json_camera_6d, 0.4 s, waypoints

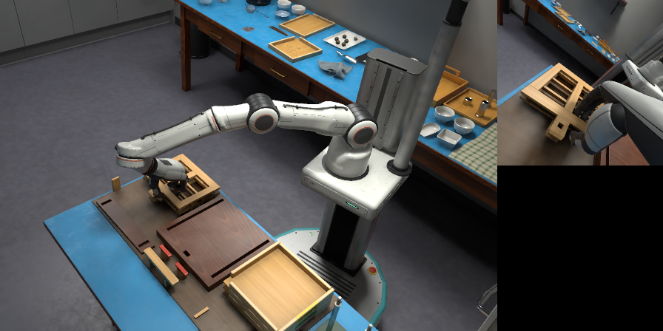R -287 99 1694, -7 76 65, 75 -39 53, 35, tips 21 38 177, 33 95 178, 9 95 178, -14 57 94, -30 55 85. Base. Camera 1255, 7 -76 -65
{"arm": {"position": [-0.287, 0.099, 1.694], "rotation": [-0.654, -0.527, 0.543, 0.753, -0.388, 0.531], "gripper": 0.035, "thumb": [0.021, 0.038, 0.177], "index": [0.033, 0.095, 0.178], "middle": [0.009, 0.095, 0.178], "ring": [-0.014, 0.057, 0.094], "little": [-0.030, 0.055, 0.085]}, "base": [0.000, 0.000, 0.000]}

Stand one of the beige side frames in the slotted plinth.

{"arm": {"position": [-0.287, 0.099, 1.693], "rotation": [-0.654, -0.527, 0.543, 0.753, -0.388, 0.531], "gripper": 0.021, "thumb": [0.022, 0.049, 0.175], "index": [0.033, 0.090, 0.177], "middle": [0.009, 0.089, 0.176], "ring": [-0.014, 0.057, 0.092], "little": [-0.029, 0.055, 0.083]}, "base": [0.000, 0.000, 0.000]}
